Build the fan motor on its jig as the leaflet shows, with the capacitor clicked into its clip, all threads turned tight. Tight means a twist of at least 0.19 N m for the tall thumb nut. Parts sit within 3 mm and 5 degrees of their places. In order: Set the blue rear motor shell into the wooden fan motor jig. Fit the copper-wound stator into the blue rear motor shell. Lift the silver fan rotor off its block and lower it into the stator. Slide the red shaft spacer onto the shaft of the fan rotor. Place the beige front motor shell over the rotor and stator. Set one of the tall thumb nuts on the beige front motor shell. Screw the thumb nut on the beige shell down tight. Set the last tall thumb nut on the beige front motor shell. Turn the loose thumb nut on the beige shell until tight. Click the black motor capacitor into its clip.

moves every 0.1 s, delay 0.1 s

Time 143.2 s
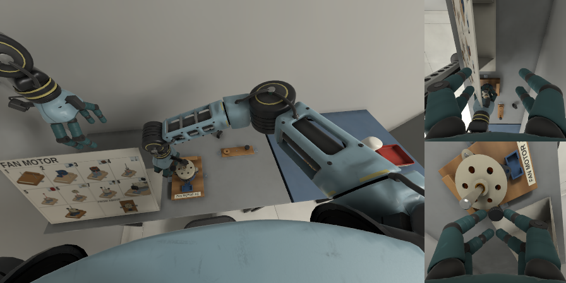C558 R451638303492600501485500401027t518478631i519521631m481509627r481490627e529560306 L405586310500600500489500599077t518547631i519453631m481453631r481546631e371540242 E492557

R503499487500422500500m500502500r500498500
R506500488500422500500m500506502r500495502
R507500490500426500500t500505501i500496501m500506504r500495504
R506499493500446501500t500505500
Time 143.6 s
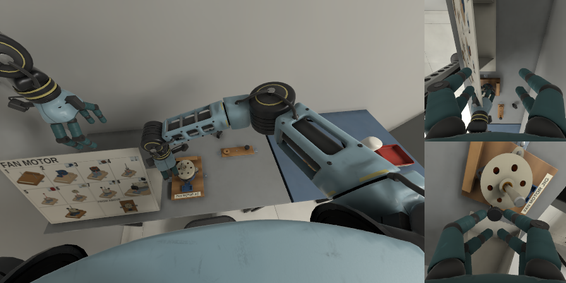C557 R452638300494600494566500425025t518479631i519520631m481513629r481486629e529560306 L405586310500600500489500599077t518547631i519453631m481453631r481546631e371540242 E492557

R503499497500473501500t501500500
R500499500500512500500t500503499i500497499m500499500r500501500
R497499504500545500500t500506497i500492496m500493497r500507497
R496500507500567500500t500511496i500487494m500487494r500513494
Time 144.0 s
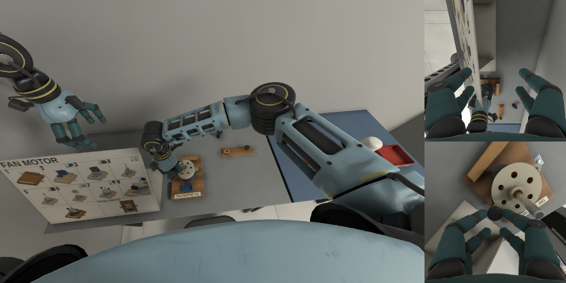C557 R452638300494600494570500429022t518481631i519518631m481514630r481486631e529560306 L405586310500600500489500599077t518547631i519453631m481453631r481546631e371540242 E492557

R496500509500576500500i500487495
R498499510500578500500t500511497i500486495m500491497r500509497
R501499511500578500500t500510497m500495499r500504499
R504499510501579501500m500496499
